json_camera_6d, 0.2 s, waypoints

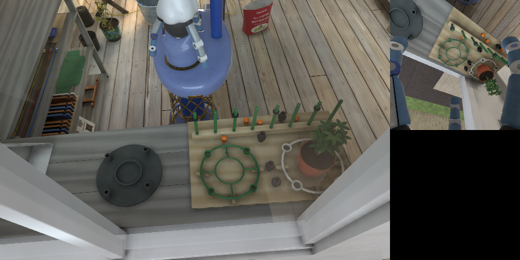R -25 -208 658, 13 53 84, 99 -14 -6, 142, tips 0 -82 147, 71 41 147, -71 41 147. Base. Camera 887, -7 -54 -84
{"arm": {"position": [-0.025, -0.208, 0.658], "rotation": [-0.084, -0.834, 0.546, 0.988, -0.139, -0.061], "gripper": 0.142, "thumb": [0.000, -0.082, 0.147], "index": [0.071, 0.041, 0.147], "middle": [-0.071, 0.041, 0.147]}, "base": [0.000, 0.000, 0.000]}

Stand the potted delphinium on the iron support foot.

{"arm": {"position": [0.044, -0.157, 0.670], "rotation": [-0.181, -0.793, 0.582, 0.915, -0.353, -0.196], "gripper": 0.142, "thumb": [0.000, -0.082, 0.147], "index": [0.071, 0.041, 0.147], "middle": [-0.071, 0.041, 0.147]}, "base": [0.000, 0.000, 0.000]}
